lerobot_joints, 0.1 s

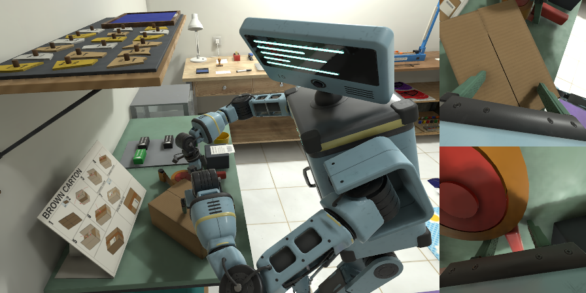R joints 93 40 -90 79 -92 90 32, 490 -277 16, -30 -3 -95, 13 -99 -1, 60. L joints 78 28 -65 111 -116 77 1, 458 12 120, 15 -47 -87, -95 -31 0, 109. Torso joints 448. Base. Camera 325 745 802, 7 -85 -51, -100 -6 -4
{"right_j1.pos": 93.1, "right_j2.pos": 39.8, "right_j3.pos": -90.1, "right_j4.pos": 79.3, "right_j5.pos": -92.0, "right_j6.pos": 90.3, "right_j7.pos": 32.1, "right_grip.pos": 54, "left_j1.pos": 78.3, "left_j2.pos": 28.3, "left_j3.pos": -65.0, "left_j4.pos": 111.3, "left_j5.pos": -115.7, "left_j6.pos": 77.2, "left_j7.pos": 1.0, "left_grip.pos": 99, "t1.pos": 447.5, "forward.pos": 0.0, "left.pos": 0.0, "turn_left.pos": 0.0}

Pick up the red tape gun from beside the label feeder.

{"right_j1.pos": 93.2, "right_j2.pos": 39.7, "right_j3.pos": -90.1, "right_j4.pos": 79.2, "right_j5.pos": -92.1, "right_j6.pos": 90.2, "right_j7.pos": 32.1, "right_grip.pos": 54, "left_j1.pos": 78.1, "left_j2.pos": 28.2, "left_j3.pos": -65.6, "left_j4.pos": 110.3, "left_j5.pos": -115.9, "left_j6.pos": 77.2, "left_j7.pos": 0.2, "left_grip.pos": 100, "t1.pos": 447.2, "forward.pos": 0.0, "left.pos": 0.1, "turn_left.pos": 0.0}
